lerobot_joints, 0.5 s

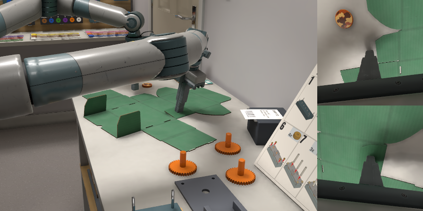R joints 95 8 -101 58 -69 75 -142, 737 27 20, -4 25 -97, 15 -95 -26, 0. L joints 108 37 -118 82 107 -76 48, 694 287 31, 0 0 -100, 16 -99 0, 0. Torso joints 529. Base. Camera 63 -997 501, 47 81 -36, 87 -50 1
{"right_j1.pos": 95.5, "right_j2.pos": 8.4, "right_j3.pos": -100.7, "right_j4.pos": 58.1, "right_j5.pos": -68.6, "right_j6.pos": 74.9, "right_j7.pos": -142.4, "right_grip.pos": 0, "left_j1.pos": 108.3, "left_j2.pos": 36.8, "left_j3.pos": -117.7, "left_j4.pos": 82.0, "left_j5.pos": 107.3, "left_j6.pos": -76.1, "left_j7.pos": 48.4, "left_grip.pos": 0, "t1.pos": 528.6, "forward.pos": 0.0, "left.pos": 0.0, "turn_left.pos": 0.0}

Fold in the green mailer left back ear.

{"right_j1.pos": 94.9, "right_j2.pos": 8.3, "right_j3.pos": -100.9, "right_j4.pos": 58.0, "right_j5.pos": -68.7, "right_j6.pos": 74.6, "right_j7.pos": -142.5, "right_grip.pos": 0, "left_j1.pos": 107.5, "left_j2.pos": 35.2, "left_j3.pos": -116.7, "left_j4.pos": 81.0, "left_j5.pos": 107.2, "left_j6.pos": -76.3, "left_j7.pos": 49.8, "left_grip.pos": 0, "t1.pos": 528.1, "forward.pos": 0.0, "left.pos": 0.0, "turn_left.pos": 0.0}
